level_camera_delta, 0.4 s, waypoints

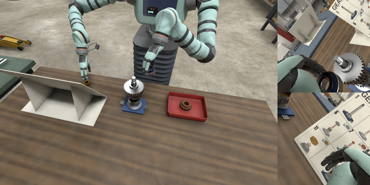R -291 533 597, 0 100 0, 0 0 -100, 59, tips 12 4 104, 18 75 106, 3 75 105. L 49 385 469, 0 100 1, 50 -1 86, 46, tips 13 -10 105, 18 -69 106, 3 -69 105. Base. Camera 625, 1 76 65, 100 -1 0

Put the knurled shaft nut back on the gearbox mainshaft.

R436532515500500500501t500500500i500500500m500500500 L431498475500500500485t500473494i499519497m501509498 B500500500
